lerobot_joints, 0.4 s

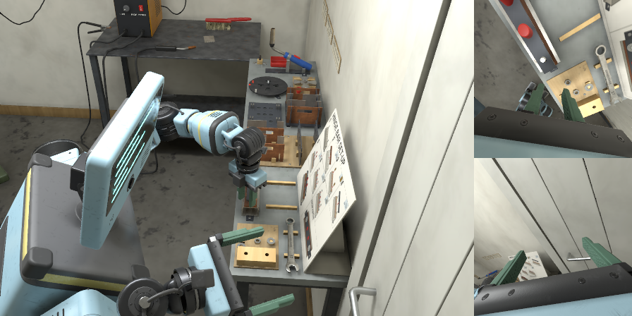R joints 62 101 33 135 78 -64 -109, 413 -341 1260, 99 8 -7, 5 -96 -29, 110. L joints 137 31 -88 89 -79 98 85, 559 149 925, 0 -1 -100, 43 -90 1, 35. Torso joints 284. Base. Camera 212 -747 1827, 26 75 -61, 95 -32 1
{"right_j1.pos": 62.1, "right_j2.pos": 101.5, "right_j3.pos": 32.9, "right_j4.pos": 134.9, "right_j5.pos": 77.9, "right_j6.pos": -63.8, "right_j7.pos": -108.5, "right_grip.pos": 100, "left_j1.pos": 136.9, "left_j2.pos": 30.9, "left_j3.pos": -88.1, "left_j4.pos": 89.3, "left_j5.pos": -79.4, "left_j6.pos": 97.6, "left_j7.pos": 84.5, "left_grip.pos": 32, "t1.pos": 284.2, "forward.pos": 0.0, "left.pos": 0.0, "turn_left.pos": 0.0}

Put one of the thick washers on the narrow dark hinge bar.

{"right_j1.pos": 62.2, "right_j2.pos": 101.6, "right_j3.pos": 33.0, "right_j4.pos": 134.7, "right_j5.pos": 78.1, "right_j6.pos": -63.7, "right_j7.pos": -108.6, "right_grip.pos": 100, "left_j1.pos": 136.9, "left_j2.pos": 24.8, "left_j3.pos": -89.5, "left_j4.pos": 94.3, "left_j5.pos": -78.5, "left_j6.pos": 94.1, "left_j7.pos": 113.0, "left_grip.pos": 32, "t1.pos": 283.2, "forward.pos": 0.0, "left.pos": 0.0, "turn_left.pos": 0.0}
